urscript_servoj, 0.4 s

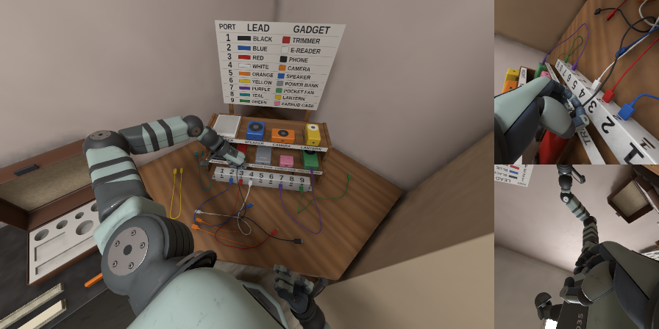R joints -5 29 129 110 23 -65 29, 230 8 1011, 13 1 99, -20 98 1, 14, tips 15 21 91, 14 58 92, 6 36 62, -9 34 55. L joints 107 85 63 102 46 -19 -136, 444 382 900, 19 8 -98, -43 90 -1, 0, tips 15 -32 91, 15 -46 92, 5 -36 60, -8 -34 53. Torso joints 739. Base. Head 40 49. Camera 111 52 1469, 50 42 -76, 64 -77 0
servoj([-0.0919, 0.4981, 2.2527, 1.9224, 0.3955, -1.1342, 0.5003]) # right
rq_move(212) # right
set_thumb([0.015, 0.021, 0.091]) # right
set_index([0.014, 0.058, 0.092]) # right
set_middle([0.006, 0.036, 0.062]) # right
set_ring([-0.009, 0.034, 0.055]) # right
servoj([1.8723, 1.4860, 1.0955, 1.7790, 0.7983, -0.3375, -2.3748]) # left
rq_move(255) # left
set_thumb([0.015, -0.032, 0.091]) # left
set_index([0.015, -0.046, 0.092]) # left
set_middle([0.005, -0.036, 0.060]) # left
set_ring([-0.008, -0.034, 0.053]) # left
set_torso([0.739])
set_base([0.000, 0.000, 0.0000])
set_head([0.6992, 0.8621])

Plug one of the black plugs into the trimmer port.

rq_move(211) # right
set_thumb([0.015, 0.020, 0.091]) # right
set_index([0.014, 0.057, 0.092]) # right
set_middle([0.006, 0.037, 0.062]) # right
set_ring([-0.009, 0.034, 0.054]) # right
servoj([1.8738, 1.4858, 1.0965, 1.7784, 0.8003, -0.3383, -2.3745]) # left
set_thumb([0.015, -0.033, 0.090]) # left
set_index([0.015, -0.045, 0.091]) # left
set_middle([0.005, -0.037, 0.059]) # left
set_base([0.000, 0.000, -0.0001])
set_head([0.6974, 0.8621])
